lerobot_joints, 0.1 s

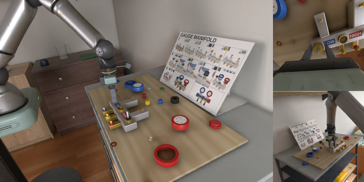R joints -8 38 -38 109 33 45 -36, 496 -184 61, 0 0 -100, -23 -97 0, 44. Torso joints 506. Camera 349 -864 439, 32 83 -46, 91 -41 -11
{"j1.pos": -7.7, "j2.pos": 38.0, "j3.pos": -38.5, "j4.pos": 108.7, "j5.pos": 33.2, "j6.pos": 44.7, "j7.pos": -35.7, "grip.pos": 40, "t1.pos": 505.7}

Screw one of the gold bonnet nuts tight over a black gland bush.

{"j1.pos": -3.6, "j2.pos": 36.2, "j3.pos": -32.9, "j4.pos": 108.6, "j5.pos": 28.2, "j6.pos": 43.2, "j7.pos": -59.3, "grip.pos": 40, "t1.pos": 504.8}
